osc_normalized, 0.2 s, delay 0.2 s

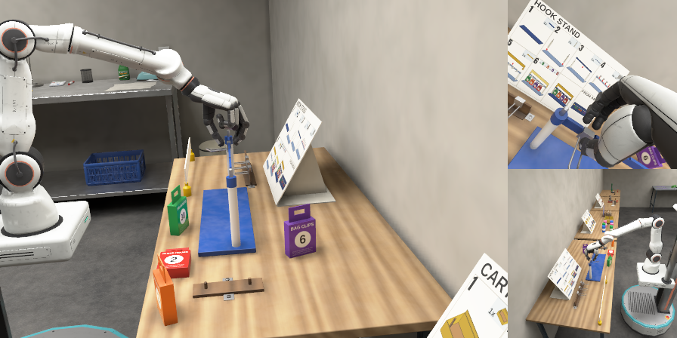R 658 129 213, 11 -1 -99, 99 -3 11, 26, tips 21 43 176, 34 90 178, 9 90 178, -14 56 88, -31 56 81. Base. Camera 607 -1439 616, 8 95 -31, 99 -10 -5

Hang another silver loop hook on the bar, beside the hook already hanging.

[0.031, 0.199, 0.138, -0.032, 0.004, 0.000, 0.62, 0.000, 0.000, 0.000, 0.000, 0.000, 0.000, 0.000, 0.000, 0.000, 0.001, 0.002, 0.007, 0.000, 0.000, 0.000, 0.000, 0.000, 0.000]
